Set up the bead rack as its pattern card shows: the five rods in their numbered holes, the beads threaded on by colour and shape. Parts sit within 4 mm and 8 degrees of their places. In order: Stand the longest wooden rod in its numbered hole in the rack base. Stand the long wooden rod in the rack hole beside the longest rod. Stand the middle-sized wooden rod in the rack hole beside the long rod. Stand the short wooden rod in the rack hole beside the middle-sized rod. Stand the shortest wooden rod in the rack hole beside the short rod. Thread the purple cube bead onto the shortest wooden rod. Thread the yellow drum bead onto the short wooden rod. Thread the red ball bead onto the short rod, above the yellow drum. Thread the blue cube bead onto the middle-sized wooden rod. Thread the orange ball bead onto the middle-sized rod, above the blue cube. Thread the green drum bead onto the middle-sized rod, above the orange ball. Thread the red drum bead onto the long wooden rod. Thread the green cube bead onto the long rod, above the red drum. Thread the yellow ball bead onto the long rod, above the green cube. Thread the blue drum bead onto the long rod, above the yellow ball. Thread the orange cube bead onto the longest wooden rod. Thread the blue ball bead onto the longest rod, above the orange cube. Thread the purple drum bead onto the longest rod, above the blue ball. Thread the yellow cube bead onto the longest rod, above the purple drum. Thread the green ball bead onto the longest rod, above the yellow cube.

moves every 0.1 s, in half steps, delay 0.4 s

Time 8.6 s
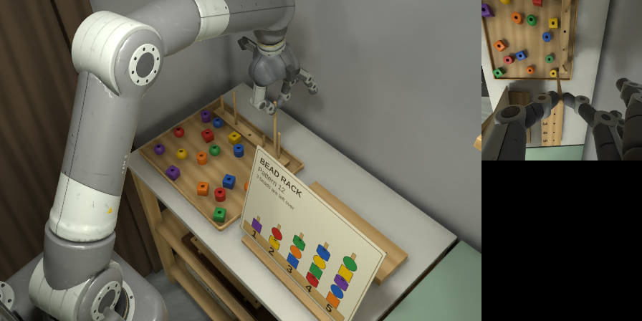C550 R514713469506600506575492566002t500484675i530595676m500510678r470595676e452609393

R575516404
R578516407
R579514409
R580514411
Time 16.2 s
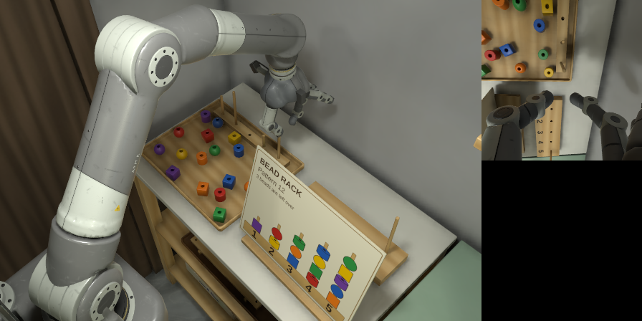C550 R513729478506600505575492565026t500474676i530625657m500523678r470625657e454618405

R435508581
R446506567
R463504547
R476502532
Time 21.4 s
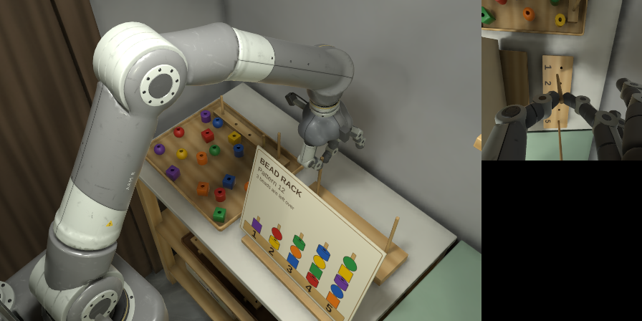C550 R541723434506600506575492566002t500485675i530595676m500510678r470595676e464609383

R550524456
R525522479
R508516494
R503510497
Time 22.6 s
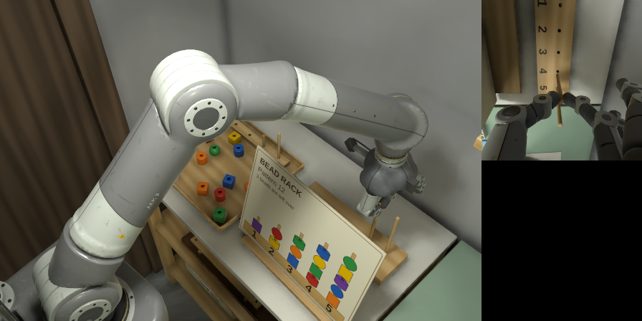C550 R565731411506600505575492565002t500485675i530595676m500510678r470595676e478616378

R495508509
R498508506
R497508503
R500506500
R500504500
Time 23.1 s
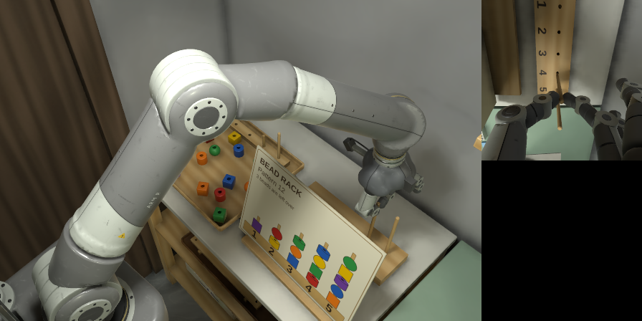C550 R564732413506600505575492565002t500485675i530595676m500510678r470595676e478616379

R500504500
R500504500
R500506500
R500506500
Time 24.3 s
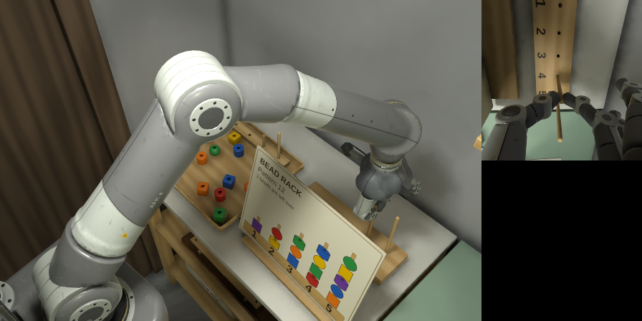C550 R564737413506600505575492565002t500485675i530595676m500510678r470595676e479618380

R500502500
hold
hold
hold
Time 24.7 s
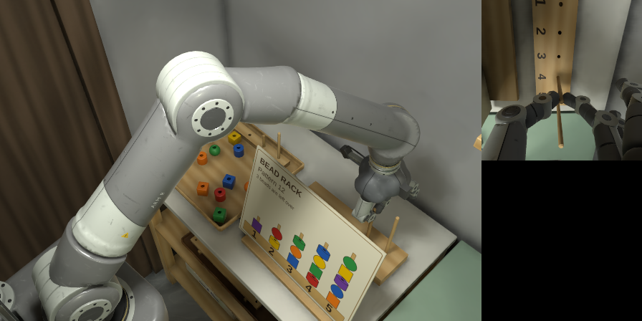C550 R563738413506600505575492565002t500485675i530595676m500510678r470595676e480618380

Rt500507497m500488495
R500500500t500503499m500495498
R500498500t500499500m500501500
Rt500498500m500502500
R500494500t500497500m500503500
R500490500t500496500m500503500
R500480500t500491500i500512494m500510500r500512494
R500472500t500493500i500517491r500520489
R497474503i500517490m500507500r500520488
R495482506i500516489r500516489
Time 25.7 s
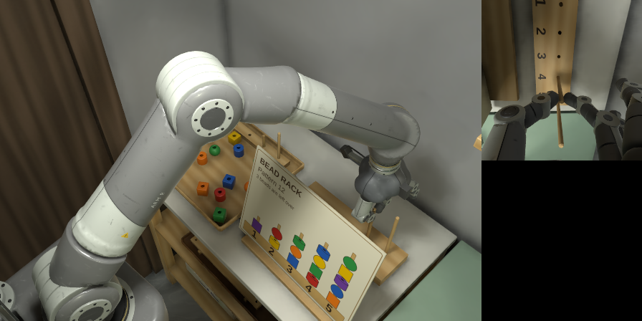C550 R563737413506600505575492565008t500482676i530595676m500514678r470595676e479618380

R488488514500500500500i500514490r500511491
R480492527i500510492r500508494
R458498556
R439504585i500503498
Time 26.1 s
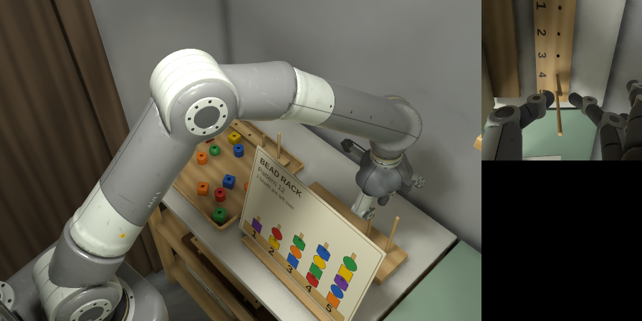C550 R563732413506600506575492565024t500475676i530611667m500523678r470614665e477616379

R430510595r500501499
R430514595
R431514594
R430514595i500502498
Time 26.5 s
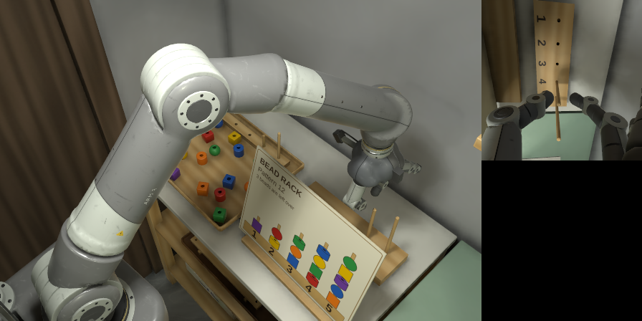C550 R556731423506600506575491565025t500475676i530623658m500523678r470624658e472614383

R430514595i500502498
R432514594
R432514594
R430514593i500503497
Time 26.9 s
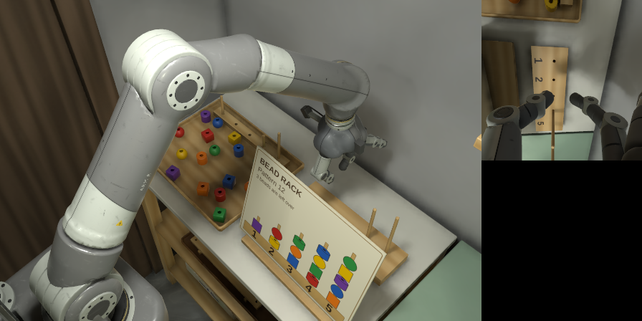C550 R541734444506600505575492565025t500475676i530623659m500523678r470625657e466615392

R438510583i500503497
R449510567
R466506547e480512527
R477506533
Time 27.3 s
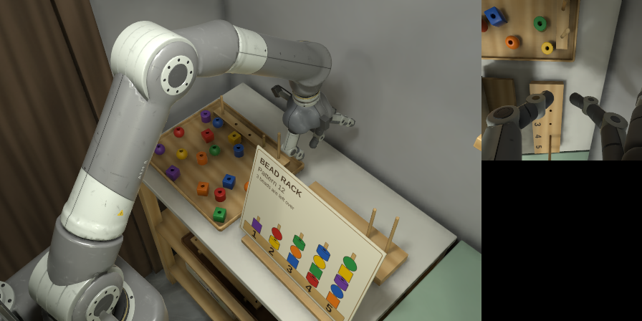C550 R525737465506600505575492565025t500475676i530623659m500523678r470625657e460619402

R486502520
R493502512
hold
hold
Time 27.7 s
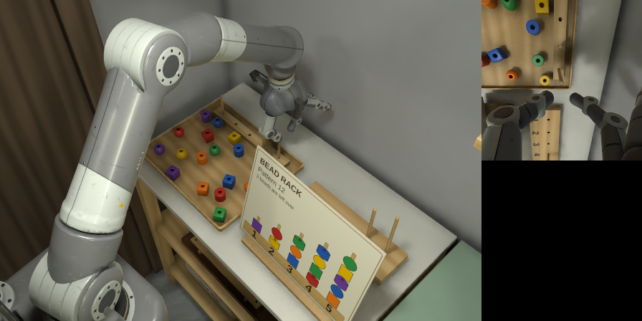C550 R515739478507600505575492565025t500475676i530622659m500523678r470625657e456622409

hold
hold
R498514499t500504500i500502498m500495500
R498528499
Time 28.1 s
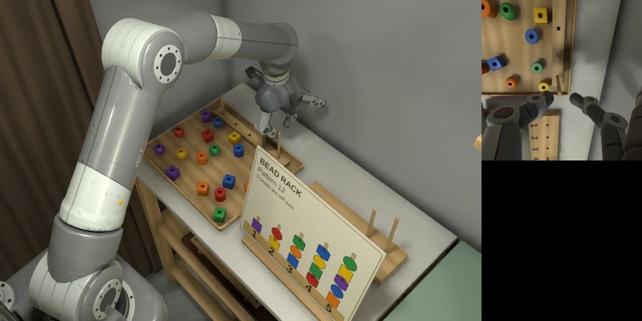C550 R514740481506600505575492565025t500475676i530622659m500523678r470625657e456622409

R498530499t500504500m500495500
R500522500t500504500i500503497m500495500
R500512500t500504500m500495500
R500506500t500504500m500495500
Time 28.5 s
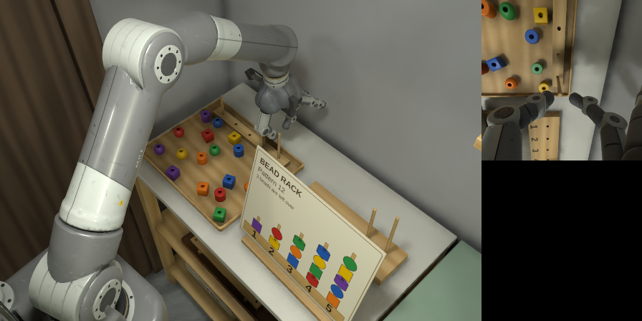C550 R514743481506600505575492565020t500477676i530622660m500520678r470625657e457623410

Rt500504500m500495500
Rt500504500m500495500
R500500500t500504500m500495500
Rt500501499m500496498
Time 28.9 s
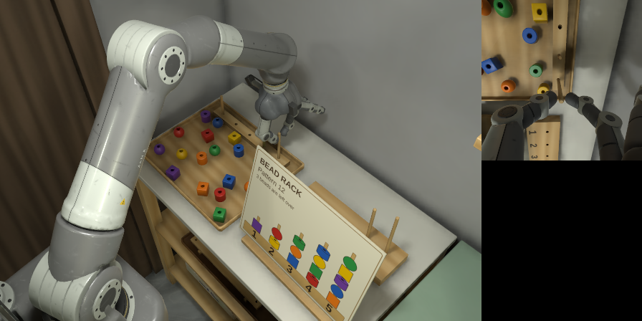C550 R513746481506600505575492565010t500481676i530621660m500514678r470625657e457625411

R500498500t500504498i500501499m500491496r500495504
R500494500t500508496i500497502m500486493r500493506
R500484500t500509496i500494505r500493506
R500476500t500509497i500493505m500486494r500492506
R500470500i500495503r500492506
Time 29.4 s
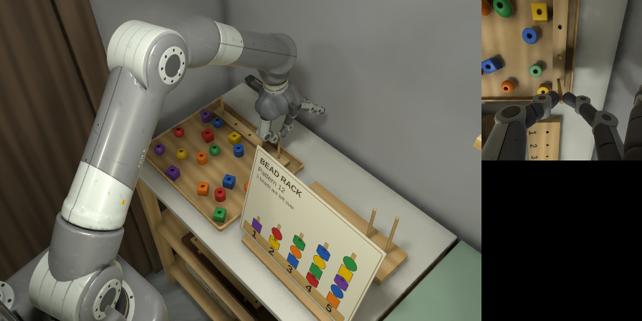C550 R513746481506600506575492565005t500483676i530621661m500511678r470625657e457625411

R504468495i500496503r500492506
R520474473i500493504r500492505
R539486444r500492505
R553490424i500496502r500492505
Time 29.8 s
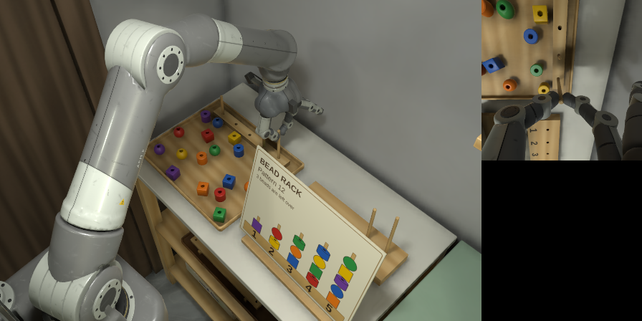C550 R513742481506600506575491565003t500484675i530612667m500510678r470615665e456623410

R561488415i500495502r500492505
R567486408i500495503r500494503
R568488403i500494503r500497501
R570488402i500495502r500498500
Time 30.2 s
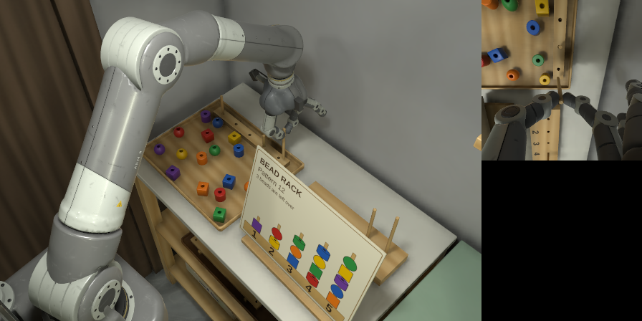C550 R519738472507600506575491565003t500484675i530604672m500510678r470606671e459619403

R570488402i500497501r500497501
R572490401i500497501r500496502
R570498402
R562508411
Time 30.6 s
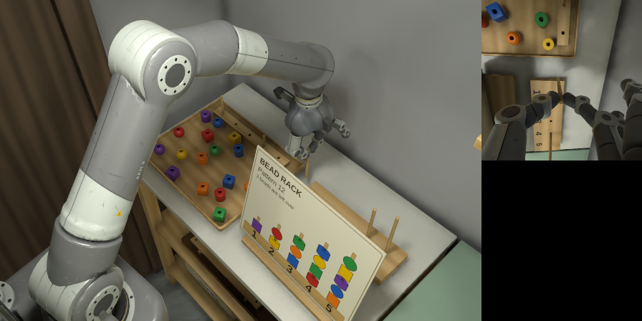C550 R534735452506600506575491565003t500484675i530599675m500510678r470599675e464615393

R550514427
R532516456
R515514482
R504508495
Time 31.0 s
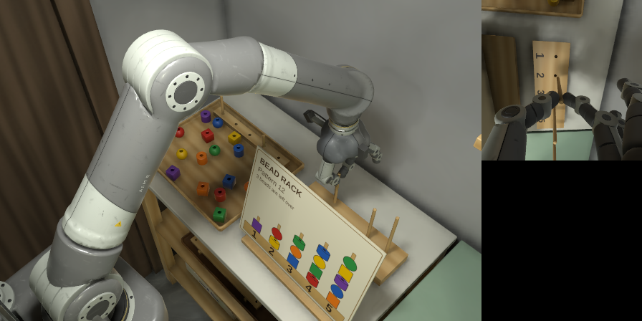C550 R549734430506600506575491565003t500484675i530595676m500510678r470595676e471614385

R500506500
R500504500
R500504500
hold
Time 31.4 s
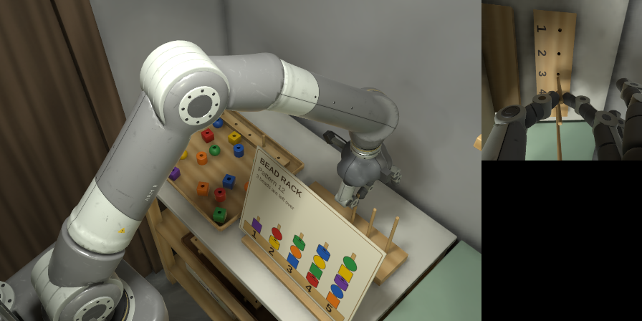C550 R556737422506600506575492565003t500484675i530595676m500510678r470594677e475616383

hold
hold
R499500502
R496504505
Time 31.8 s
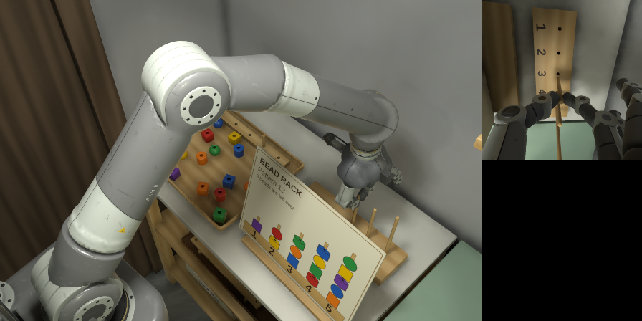C550 R556738422506600506575492565003t500484675i530595676m500510678r470594677e475616384

R495506506
R495506506
R496506505
R497508503
R499508502
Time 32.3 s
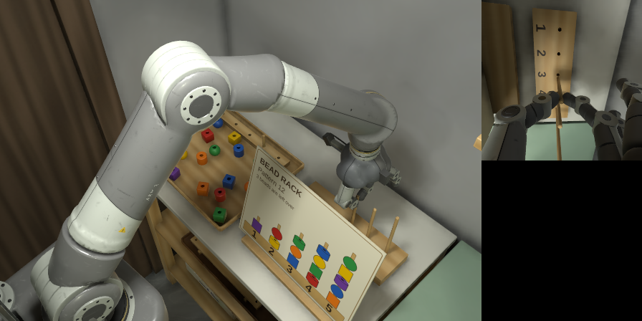C550 R555738423506600506575492565003t500484675i530595676m500510678r470594677e475616384

R499506502
R498504499
R498504499
R500504500
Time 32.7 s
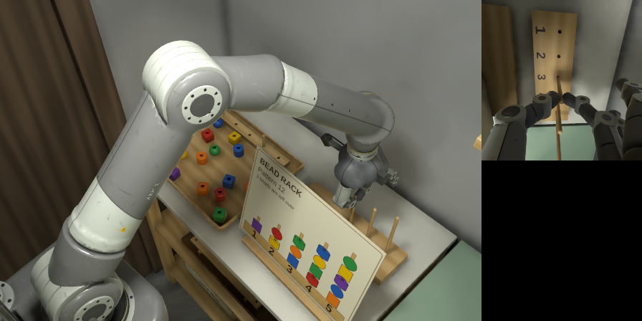C550 R554740423506600506575492565003t500484675i530595676m500510678r470594677e475617385

R502506501
R500506500
R500508500
R500510500
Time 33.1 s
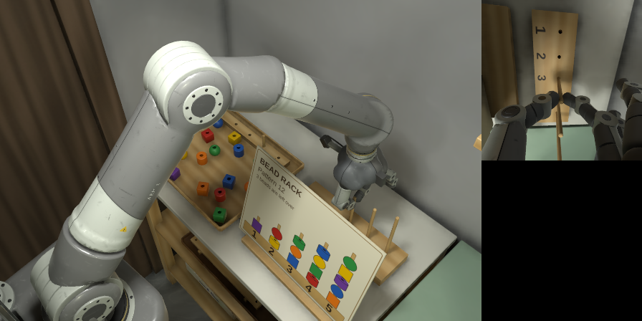C550 R554741423506600506575492565003t500484675i530595676m500510678r470594677e476617385

R500510500
R500510500
R500508500
R500508500
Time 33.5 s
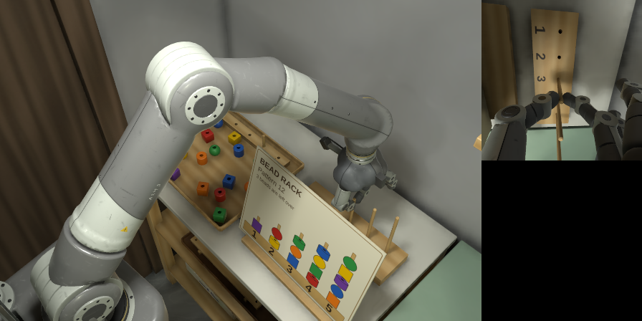C550 R554743423506600506575492565003t500484675i530595676m500510678r470594677e476618385

R500506500
hold
hold
Rt500505498m500492497
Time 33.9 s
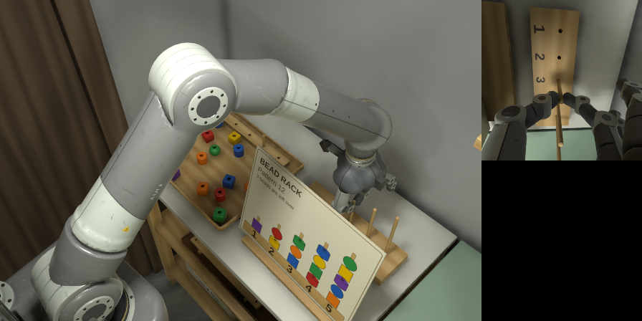C550 R554745423506600505575492565003t500484675i530595676m500510678r470594677e477619386

R500500500t500501500m500499500
Rt500499500m500501500
R500500500t500497500m500502500
R500496500t500496500m500503499
R500490500t500493500i500505497m500508500r500506497
R500480500t500491500i500516491m500510500r500517491
R497474500t500494500i500520488r500517491
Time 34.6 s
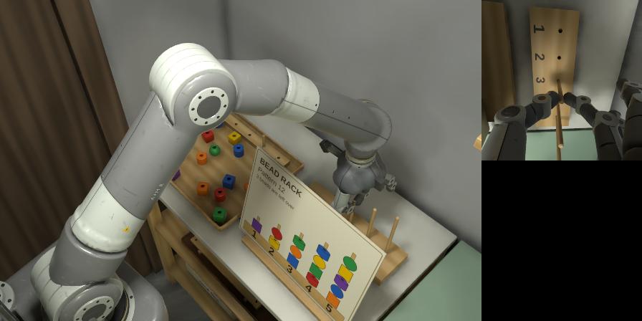C550 R554745423506600506575492565006t500483676i530595676m500513678r470594677e477619386

R496474505i500517489r500516490
R491476511i500512492m500502500r500512491
R481484526500498500500i500508494r500509493
R467492543500496500500i500507495r500508493
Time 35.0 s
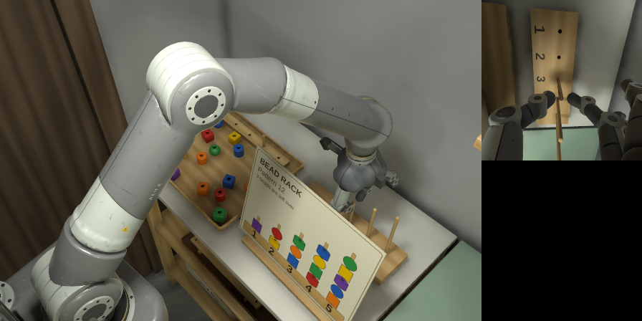C550 R554741423506600506575491565023t500475676i530608669m500522678r470609670e476617385

R449498567500494500500i500505496
R432502587500490500500r500503497
R424506593500490500500r500505496
R423510595500490500500
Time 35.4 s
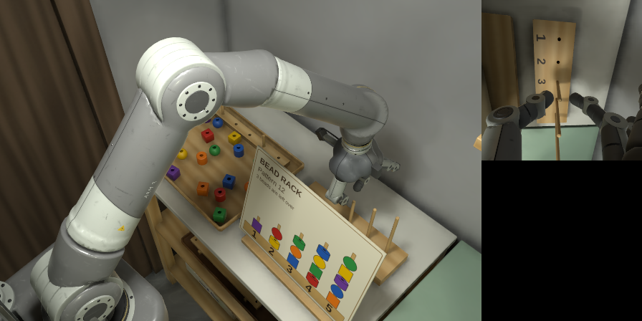C550 R550738429506600506574491566026t500474676i530622659m500523678r470622660e472615386

R425510596500490500500i500502498r500503497
R426510597500490500500
R426510594500492500500i500503497
R426510594500492500500
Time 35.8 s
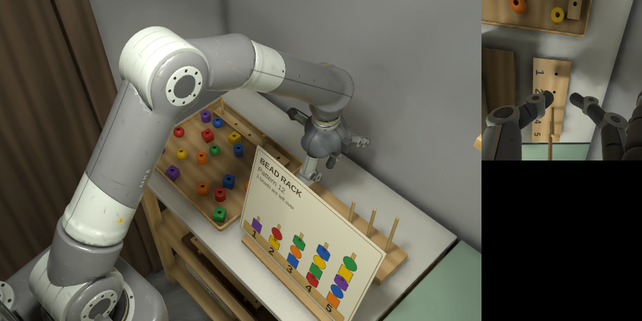C550 R534739449506600506569491572026t500474676i530623659m500523678r470624658e465615393

R425508596500490500500
R425510596500490500500
R425510596502490501500
R423508595502490501500
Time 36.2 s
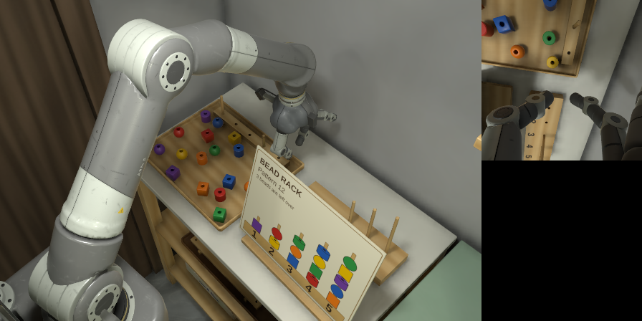C550 R518741470506600506564491576026t500474676i530622659m500523678r470625657e459619403

R427508593501490498500
R427510593501490498500
R426510594502490501500
R427510593502490501500
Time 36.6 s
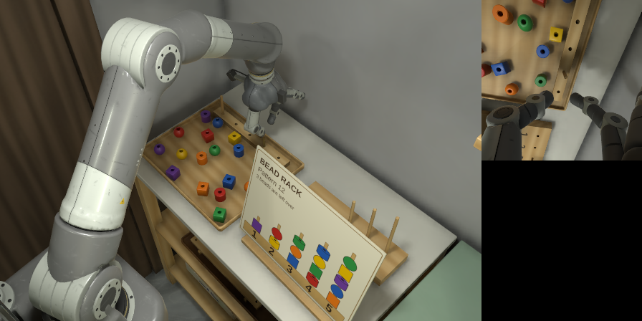C550 R501743492505600506558492581026t500474676i530622659m500523678r470625657e454625413

R436508582501492498500
R446506567501494498500
R462504549503496500500
R475504533502496501500
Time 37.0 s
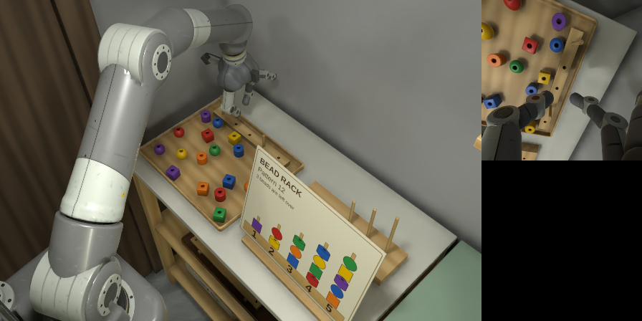C550 R484745512504600507552492585026t500474676i530622659m500523678r470625657e448635424

R486502520
R491500511
R496500505
hold
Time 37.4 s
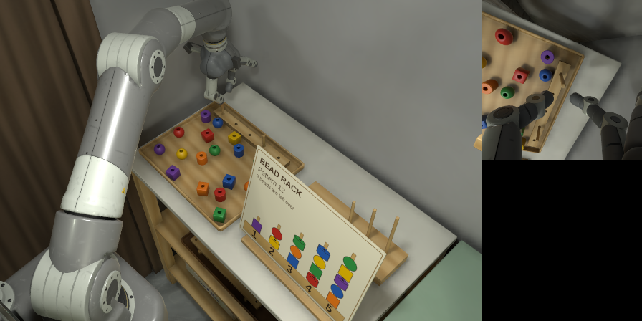C550 R475746524504600507549492587026t500474676i530622659m500523678r470625657e444644431

hold
hold
R500514500t500504500i500502498m500496500
R500528500m500495500
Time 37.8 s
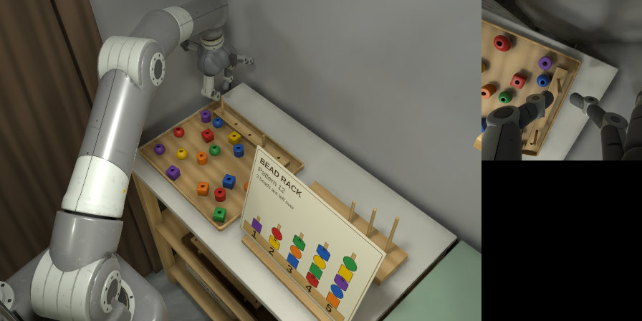C550 R474747526504600507549492587026t500474676i530622659m500523678r470625657e444645431

R500530500t500504500m500495500
R500522500t500504500i500503497m500495500
R500514497t500504500m500495500
Rt500504500m500495500
R500500500t500504500m500495500
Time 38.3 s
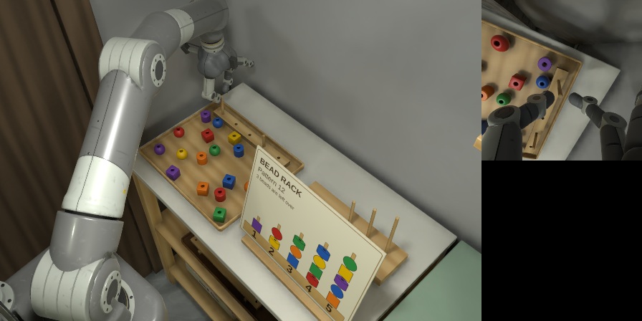C550 R474750526504600507549492587019t500477676i530621660m500520678r470625657e444647432

Rt500504500m500495500
Rt500504501m500495500
Rt500499500m500498499
R500498500t500503499i500503498m500493497r500498502
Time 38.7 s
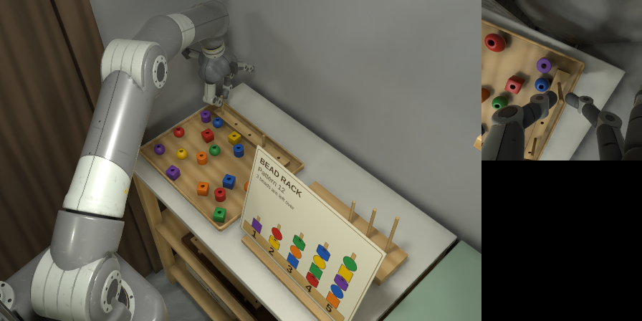C550 R474753525504600507548492587009t500482676i530621660m500514678r470625657e444648433

R500494500t500506496i500499501m500488494r500493506
R500484500t500509496i500494505m500486494r500493506
R500476500i500492506r500492506
R500470500t500509497i500491507r500492506
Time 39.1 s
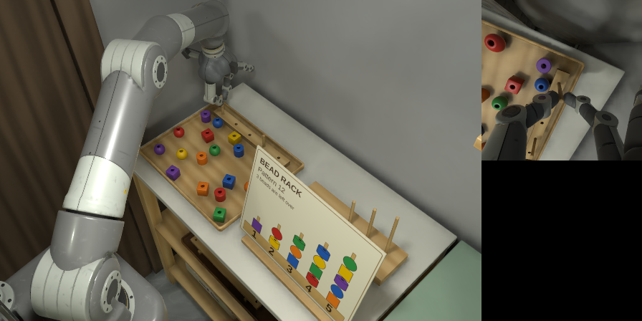C550 R474753526504600507549492587005t500483676i530621660m500512679r470625657e444648433

R501468498i500493505r500492506
R504474493i500492505r500492505
R508484481500502500500r500492505
R521490460500504500500i500494503m500486494r500492505
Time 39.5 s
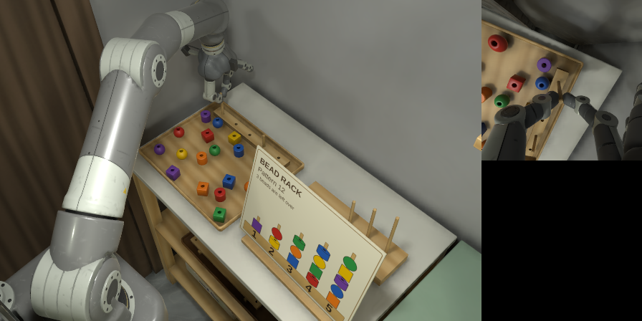C550 R474749526504600507549491587002t500484675i530615665m500510678r470616664e444646432

R536488436500506500500i500494503r500492505
R546488414500508500500i500493504r500492504
R554490402500510500500i500493503e510436448
R559494398499510502500
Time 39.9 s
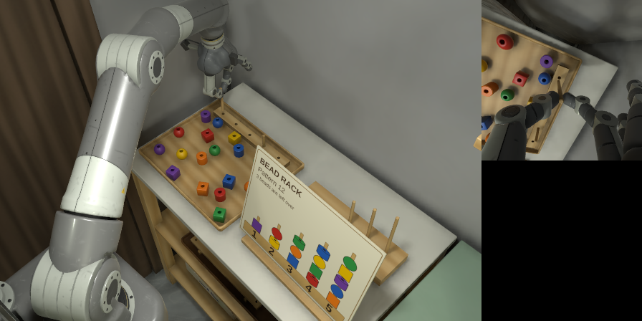C550 R475744523504600507549491587002t500485675i530606671m500510678r470607670e444640428

R561496400499510502500i500496501r500496501
R564496402497510500500
R565496403497510500500
R568498406500510500500
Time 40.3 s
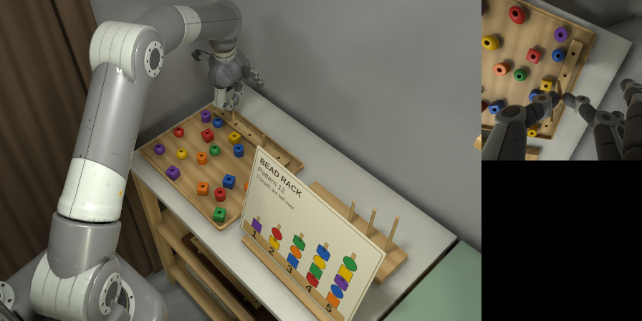C550 R486742503505600508555491583002t500485675i530598675m500510678r470598675e447626417

R571500406500510500500
R573498407497510500500
R576498410497510500500
R579500412500510500500
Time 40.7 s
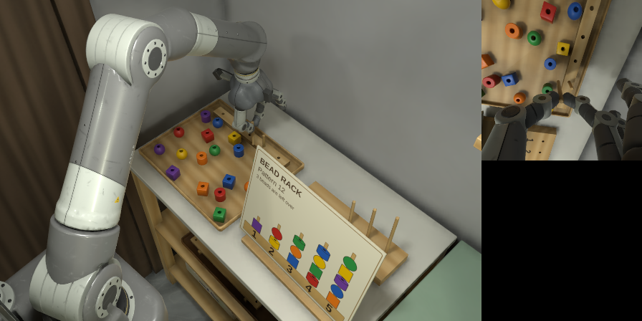C550 R500742482505600507561491579002t500485675i530595676m500510678r470594676e452618406

R581500414500510500500
R579502415497510500500
R581504416497510500500
R584506419500510500500
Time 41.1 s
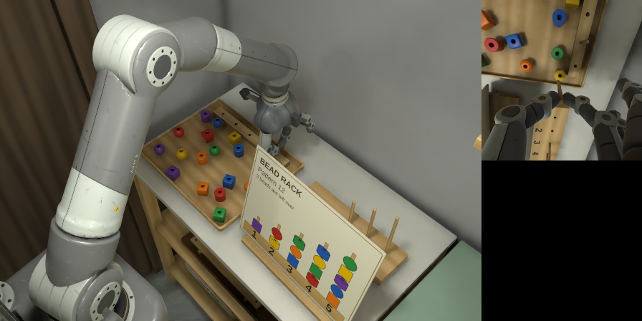C550 R517742461506600507567491574002t500485675i530595676m500510678r470594676e459614397

R581508425500510500500
R559508448
R533508473500504497500
R515506489500502497500
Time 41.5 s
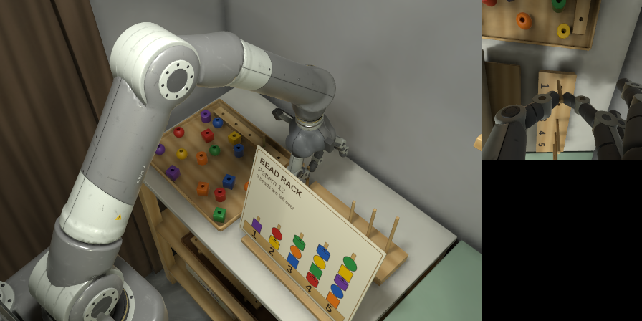C550 R535742443506600506572492569002t500485675i530595676m500510678r470594676e467615391

R505504494
R503504497500500500500
R501502498
hold
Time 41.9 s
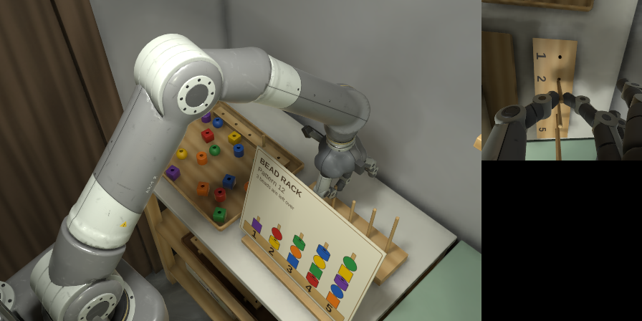C550 R546744433507600506575491565002t500485675i530595676m500510678r470594676e472617389

hold
R500500500
R497502503
R495506506
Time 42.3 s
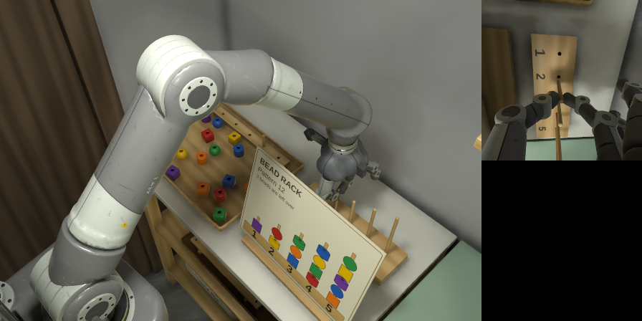C550 R546745432507600506575491565002t500485675i530595676m500510678r470594676e473617389

R494508508
R495508506
R497508503
R499506502
R499506502
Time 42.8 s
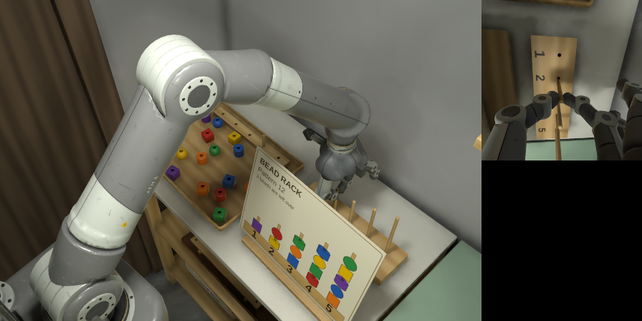C550 R546746433507600505575491565002t500485675i530595676m500510678r470594676e473618390

R500506500
R500504500
R500504500
R500506500
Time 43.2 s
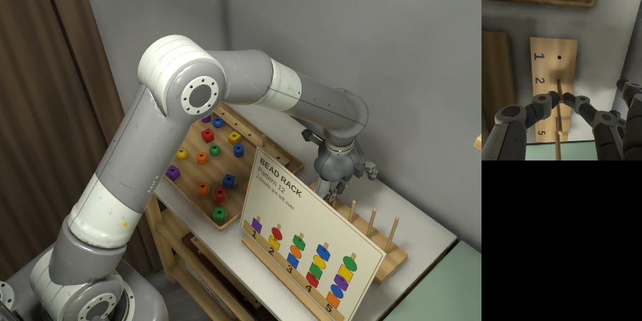C550 R545747434507600505575491565002t500485675i530595676m500510678r470594676e473618390

R500506500
R500508500
R500508500
R500510500
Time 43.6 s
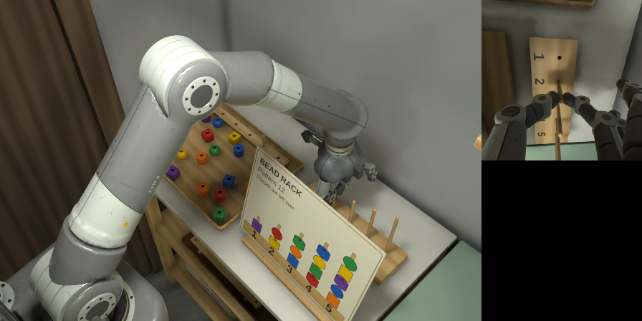C550 R545748434507600505575491565002t500485675i530595676m500510678r470594676e473619391

R499510502t500509496i500499501m500487494
R497510500
R498508499
R500506500
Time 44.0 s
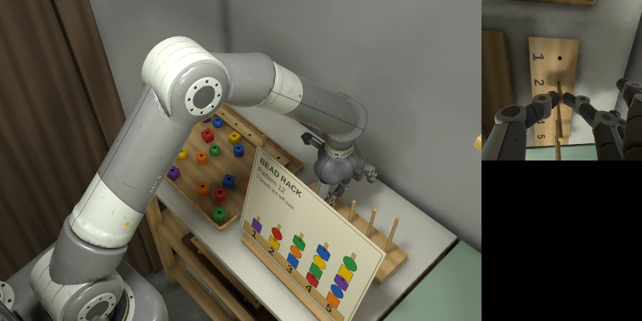C550 R545750434507600505575491565002t500485675i530595676m500510678r470594676e474620391

R500504500
hold
hold
Rt500505498m500492497
